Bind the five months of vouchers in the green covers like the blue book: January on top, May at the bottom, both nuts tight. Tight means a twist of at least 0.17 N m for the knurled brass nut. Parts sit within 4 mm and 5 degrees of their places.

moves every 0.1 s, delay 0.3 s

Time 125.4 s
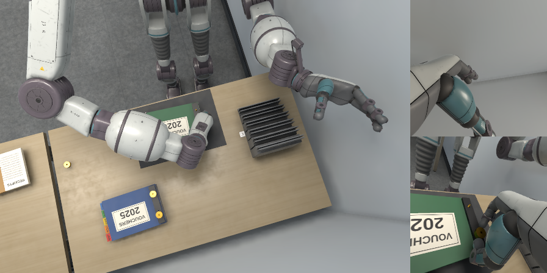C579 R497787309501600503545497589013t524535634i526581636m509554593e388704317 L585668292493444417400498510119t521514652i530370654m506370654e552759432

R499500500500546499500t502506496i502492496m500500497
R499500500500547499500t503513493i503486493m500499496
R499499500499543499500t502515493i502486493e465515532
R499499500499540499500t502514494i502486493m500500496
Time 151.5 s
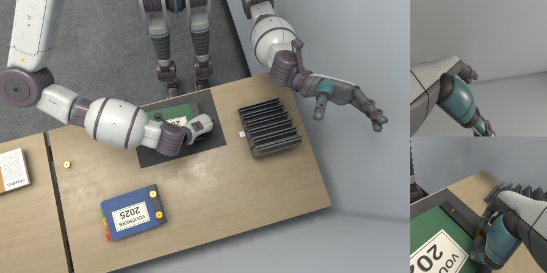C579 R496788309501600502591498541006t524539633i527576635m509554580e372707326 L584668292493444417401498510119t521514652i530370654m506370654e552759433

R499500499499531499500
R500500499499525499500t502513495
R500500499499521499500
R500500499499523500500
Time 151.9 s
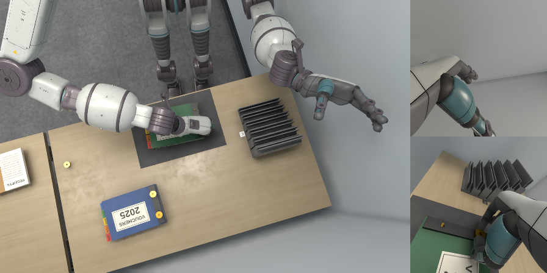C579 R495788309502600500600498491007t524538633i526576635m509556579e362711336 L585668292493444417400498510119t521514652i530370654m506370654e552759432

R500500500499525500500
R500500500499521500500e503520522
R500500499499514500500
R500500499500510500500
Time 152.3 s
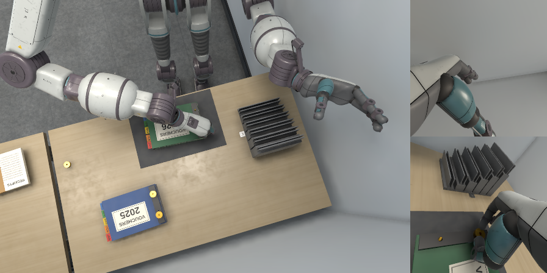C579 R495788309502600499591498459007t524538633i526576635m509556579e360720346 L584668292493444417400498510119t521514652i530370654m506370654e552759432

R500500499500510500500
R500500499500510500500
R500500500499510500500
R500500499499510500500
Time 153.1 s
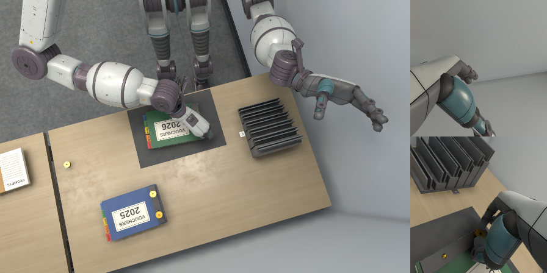C579 R495788309502600498572497430007t523538633i526576635m509556579e364731359 L584668292493444417400498510119t521514652i530370654m506370654e552759432

R500500500500511500500
R500500500500518501500t503512495i502488494
R500500500500523501500e521521519
R500500501499520500500
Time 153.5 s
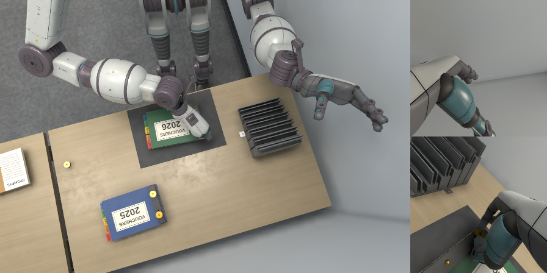C579 R495788309502600498563497422007t523538633i526576635m509556579e365735362 L584668292493444417400498510119t521514652i530370654m506370654e552759432

R500500501499514500500
R500500501500511501500
R500500500500510501500
R500500501500509500500
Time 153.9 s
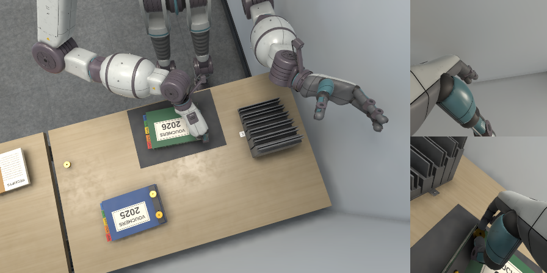C579 R494788309501600497540497408007t523538633i526576636m509556579e372741369 L585668292493444417400498510119t521514652i530370654m506370654e552759432

R500500501500511500500
R500500501500518500500e521513510
R500500501500525501500
R500500501500528501500
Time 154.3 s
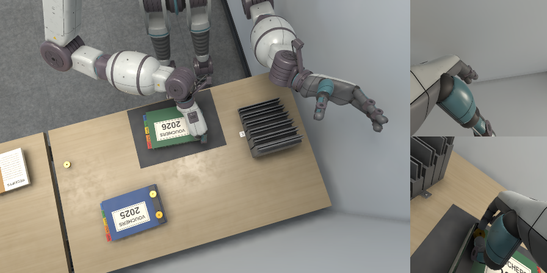C579 R494788309501600497525497403007t523538633i526576636m509556579e378746373 L585668292493444417400498510119t521514652i530370654m506370654e552759432

R500500501500529501500
R500501501500529501500e540515516
R501501501500529501500
R501501501500529501500
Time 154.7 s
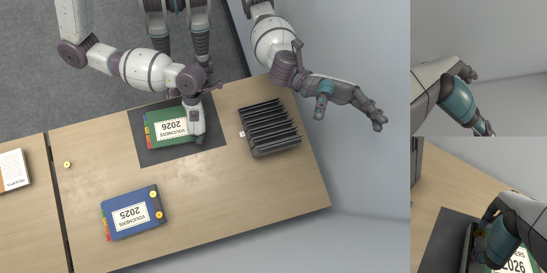C579 R494788309500600497494497400007t523538633i526576635m509556579e387751378 L585668292493444417400498510119t521514652i530370654m506370654e552759432

R500501501500528501500e540509511
R500501501500524501500
R500501502500518501500
R500501501500511501500
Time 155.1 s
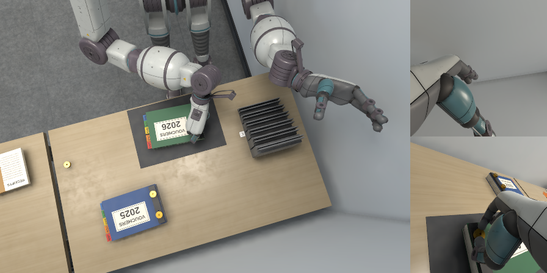C579 R494788310498600498450497413008t522538633i526576635m509556579e408758385 L584668292493444417400498510119t521514652i530370654m506370654e552759432

Rt505512495
hold
R499501501500500500500
Rt504509497i502491496
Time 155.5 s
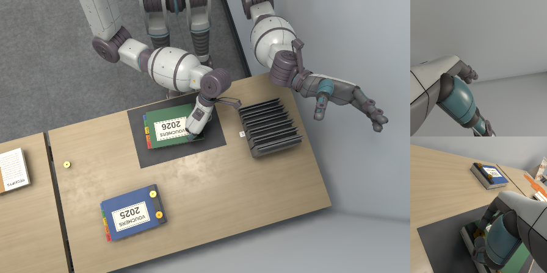C579 R494788310497600498436496423008t522538633i526576635m509556579e415759387 L585668292493444417400498510119t521514652i530370654m506370654e552759432

Rt501503499i501497499
Rt499500500i500501500
Rt499499500
Rt500499500i499501500
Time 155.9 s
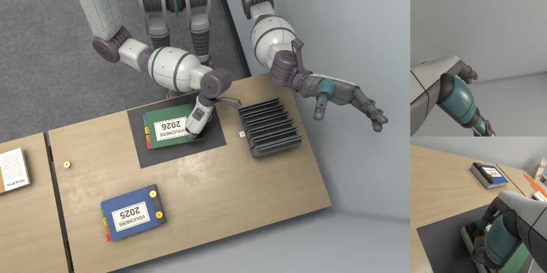C579 R494788310497600498436496423008t523538633i527576635m509556579e415759387 L585668292493444417400498510119t521514652i530370654m506370654e552759432

Rt500498500i499501500
Rt500496500i499503500
Rt501494500i499507499m500499505
Rt501496500m500498509
Rt502499500i500503500m500498509
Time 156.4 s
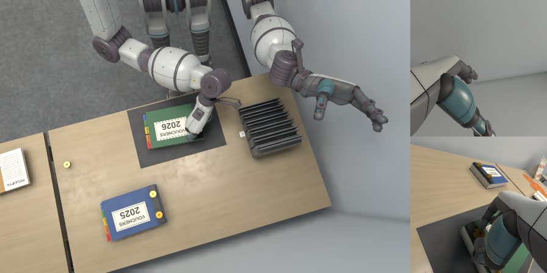C579 R494788310497600498436496423011t522536633i526579636m509556579e415759387 L584668292493444417400498510119t521514652i530370654m506370654e552759432

R500498500t501501500m500500507
R500490500m500501505
R496482499499500500500t501499500i500502500m500501504
R484483496496499500500e482498496
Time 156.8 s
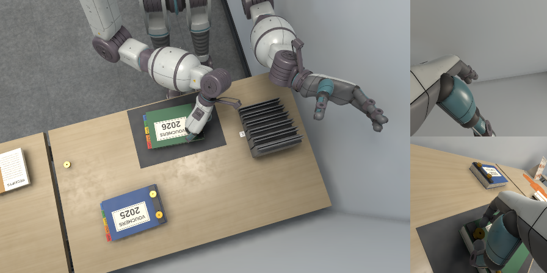C579 R494788310497600498436496423018t523531633i525585635m509554587e415759387 L585668292493444417400498510119t521514652i530370654m506370654e552759432

R470489494492499499500e467498504
R457492491489499499500t500499500e462501526
R449491490487499499500e462502543
R445491489486498499500e453497538
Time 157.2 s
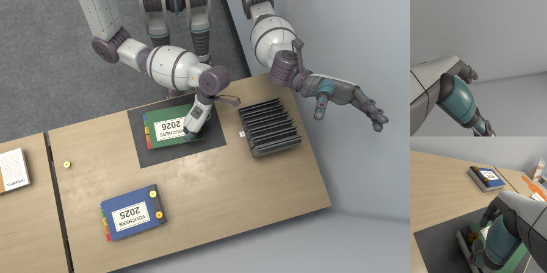C579 R490782309497600494437493423019t524531633i526586635m509555592e408758387 L585668292493444417400498510119t521514652i530370654m506370654e552759432

R444492489485498499500e442490525
R443493487486498499500e437484517
R443494487487498499500e438480515
R444495487489499499500e440476513
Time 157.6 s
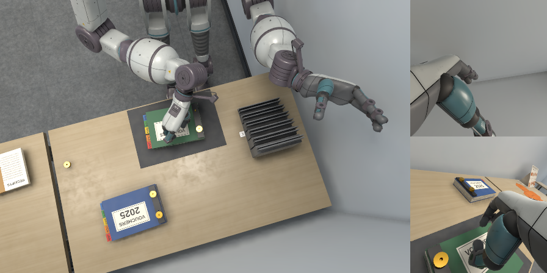C579 R472779305499598479438483423020t524530633i526586635m509555592e396758399 L584668292493444417401498510119t521514652i530370654m506370654e552759432

R445497488491499500500e443473511
R445498486493498500500e447471509
R445502487496498500500e449469508
R445503486e453468505
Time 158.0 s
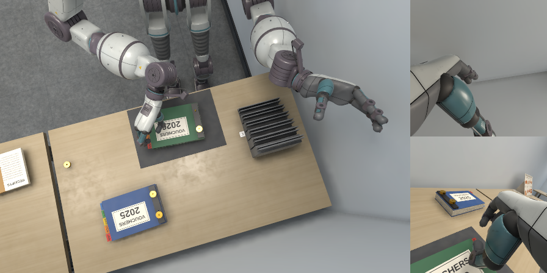C579 R446776298501592460440469426020t524530633i526586635m509555592e365748406 L584668292493444417400498510119t521514652i530370654m506370654e552759432

R445503484500499501500e456466501
R445508485504499501500e459466499
R445508484506499501500e462465495
R446510484509499502500e464464492
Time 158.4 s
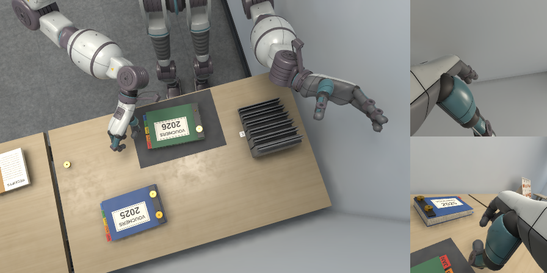C579 R424776293502590456442465427020t524530633i526586635m509555592e345734408 L584667292493444418400498510119t521514652i530370654m506370654e552759432

R447511484510499502500e469464489
R447513484512499502500e472465487
R447514484514499502500e476467485
R447515484514499502500e479469483
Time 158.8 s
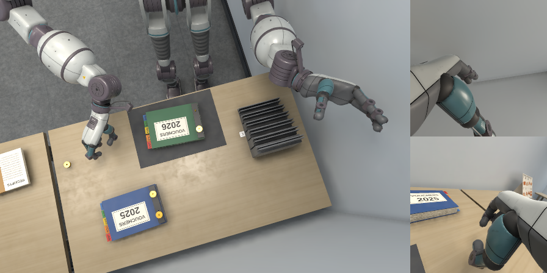C579 R401780286502593465444472422020t524530633i526586635m509555592e330720405 L584668292493444418400498510119t521514652i530370654m506370654e552759432

R448513483513499502500
R452513485512499502500
R460509486510499502500
R470507490508499501500
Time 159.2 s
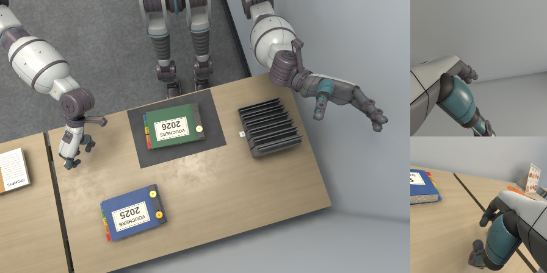C579 R379786281500598482445485418020t524530633i526586635m509555592e321707399 L584668292493444417400498510119t521514652i530370654m506370654e552759432

R481506494505499501500
R491502497502500501500
hold
hold
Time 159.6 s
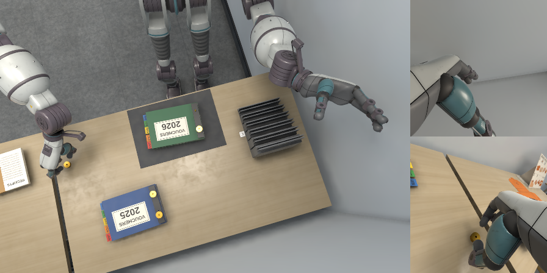C579 R363790276498600496447496416020t524530633i526586635m509555592e319702395 L584668292493444417400498510119t521514652i530370654m506370654e552759432

R500508500
R500516500501500500500
R501520500e507510498
R501516498e506508498
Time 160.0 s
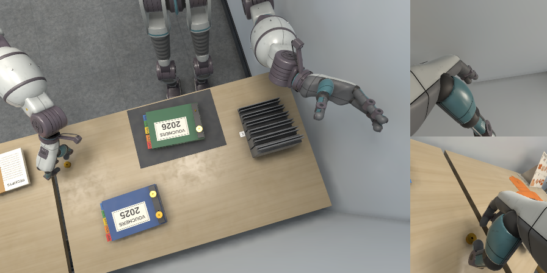C579 R362790276498600497446496416020t524530633i526586635m509555592e319702395 L585668292493444417400498510119t521514652i530370654m506370654e552759432

R501513499
R500512501
R500507501
R500502500
